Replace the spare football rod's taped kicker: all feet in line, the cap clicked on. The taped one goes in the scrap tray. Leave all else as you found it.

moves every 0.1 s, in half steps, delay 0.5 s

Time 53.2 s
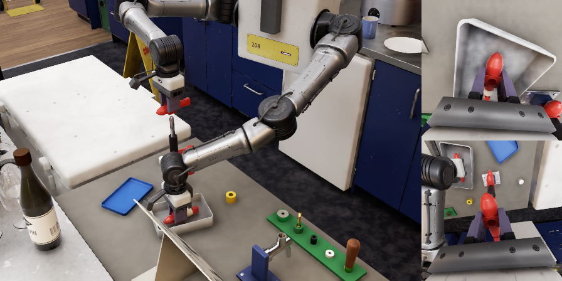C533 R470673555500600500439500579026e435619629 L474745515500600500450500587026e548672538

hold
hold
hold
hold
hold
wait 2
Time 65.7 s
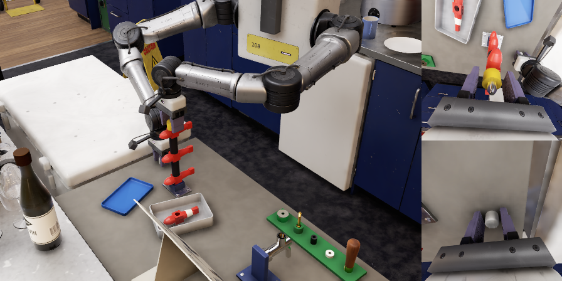C533 R455749591500600500440500580028e426657652 L470689555501600500439500580051e548645529

R502432491 L509428494
R504412485e490446502 L521416485
R510402475 L550438467
R515402468 L576468449
R518402463 L595490440e589496443
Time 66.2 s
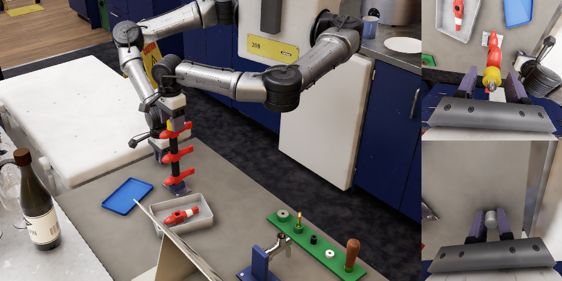C533 R455746591500600500440500580023e425657653 L471686555501600500439500580054e548644529

R517404461 L597494440e595496448
R515402459 L593496441e596498454
R515404459 L589498442
R517402461 L582496447
R517402461 L568496457
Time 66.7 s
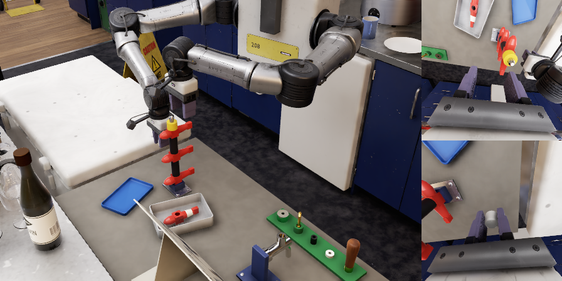C533 R457723585500600500440500580023e424645652 L482672547500600500439500580054e556637523

R517404459 L548498468
R516406455 L532500478
R520414448e525454457 L516500490
R523424441e529458450
R525446441e530472447
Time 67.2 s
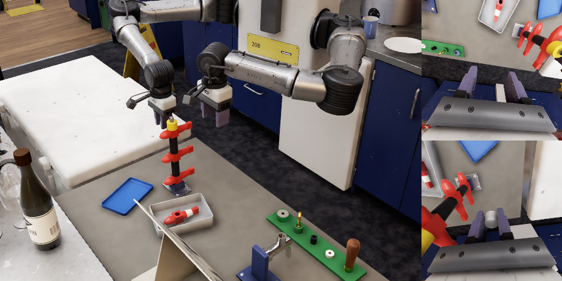C533 R462698575500600500440500580023e425632646 L505671533500600500439500580054e581637512

R523468443e529482450
R519496458e521500460
R510510475e511508477
R504514491e504508491
L500500500
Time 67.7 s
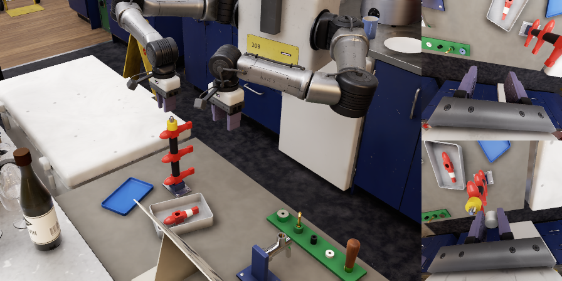C533 R467676562500600500440500580023e431621637 L511671530501600500439500580054e589638510

hold
hold
hold
R500512500
R500524500500498500500
